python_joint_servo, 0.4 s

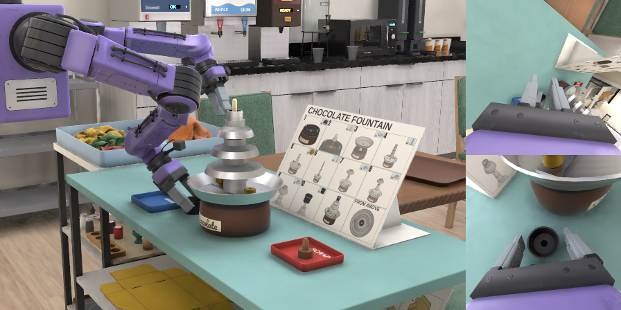R joints 71 11 62 90 -99 -119 6, 465 -105 31, 46 -54 -71, -77 -64 0, 80. L joints 89 22 80 46 -32 -77 -133, 684 111 229, 9 -53 -84, 15 -83 54, 26. Torso joints 825. Base. Camera -310 -1543 537, 51 83 -23, 85 -53 0
right.servo_j([1.239, 0.198, 1.087, 1.574, -1.729, -2.077, 0.098])
right.gripper.move(0.080)
left.servo_j([1.546, 0.382, 1.405, 0.800, -0.567, -1.352, -2.316])
left.gripper.move(0.026)
torso.move(0.825)
base.move(0.000, 0.000, 0.000)

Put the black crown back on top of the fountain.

right.servo_j([1.234, 0.193, 1.082, 1.562, -1.739, -2.062, 0.091])
